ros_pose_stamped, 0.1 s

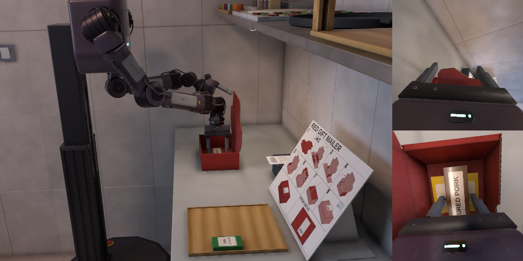R 489 -6 40, 0 -28 -96, -100 1 0, 67. L 552 199 222, 84 -31 -44, 22 -55 81, 95. Base. Camera 347 -1557 680, 3 94 -33, 100 -4 -3
right_pose: {position: {x: 0.4886, y: -0.0055, z: 0.0399}, orientation: {x: 0.697, y: -0.703, z: 0.100, w: 0.100}}
right_gripper: {position: 0.0665}
left_pose: {position: {x: 0.5522, y: 0.1994, z: 0.2216}, orientation: {x: 0.788, y: 0.315, z: 0.392, w: 0.354}}
left_gripper: {position: 0.0955}
base: {forward: 0.0000, left: 0.0000, turn_left: 0.000}

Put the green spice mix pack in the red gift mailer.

right_pose: {position: {x: 0.4866, y: -0.0089, z: 0.0810}, orientation: {x: 0.692, y: -0.707, z: 0.134, w: 0.065}}
right_gripper: {position: 0.0735}
left_pose: {position: {x: 0.5525, y: 0.1997, z: 0.2214}, orientation: {x: 0.788, y: 0.315, z: 0.392, w: 0.354}}
base: {forward: -0.0001, left: 0.0000, turn_left: 0.000}
